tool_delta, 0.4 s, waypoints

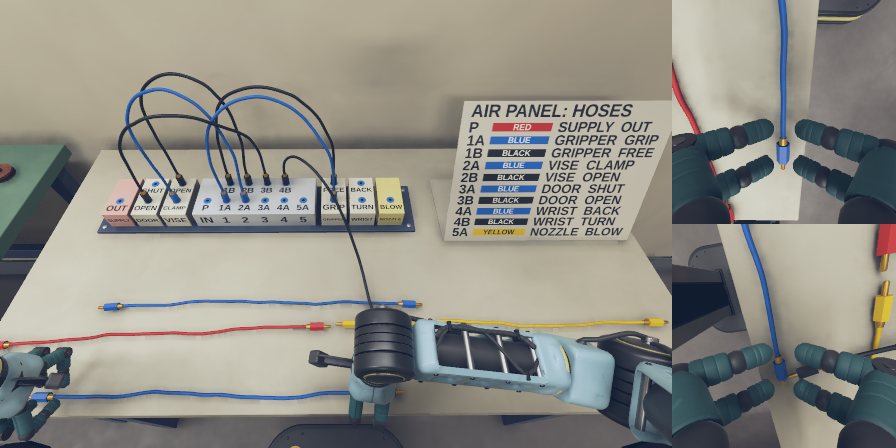R 54 600 106, 0 100 1, 13 -1 99, 16, tips 19 -16 109, 19 16 109, -19 16 109, -19 -16 109. L -467 614 88, 0 100 0, 1 0 -100, 15, tips 19 16 109, 19 -16 109, -19 -17 109, -19 16 109. Base. Head 0 54. Camera 643, 0 81 58, 100 0 0

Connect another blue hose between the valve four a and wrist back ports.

R503489512501500484501t500500500i500500500m500500500r500499500 L500500500500501500501t500500500i500501499m500500500r500499500 B500500500
